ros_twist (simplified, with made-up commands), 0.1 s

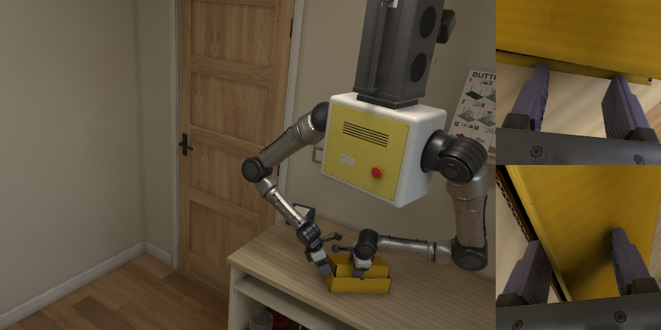R 125 77 110, 27 34 -90, 56 71 43, 57. L 56 172 81, 37 -29 -88, -62 -79 0, 52. Base. Camera -1137 -660 1076, 62 69 -38, 76 -65 6

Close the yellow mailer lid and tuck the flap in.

right_twist: {linear: {x: -0.008, y: -0.008, z: -0.032}, angular: {x: -0.80, y: 0.65, z: 0.00}}
right_gripper: {position: 0.062}
left_twist: {linear: {x: 0.000, y: 0.000, z: 0.000}, angular: {x: 0.00, y: 0.00, z: 0.00}}
left_gripper: {position: 0.052}
cmd_vel: {linear: {x: 0.000, y: 0.000}, angular: {z: 0.00}}
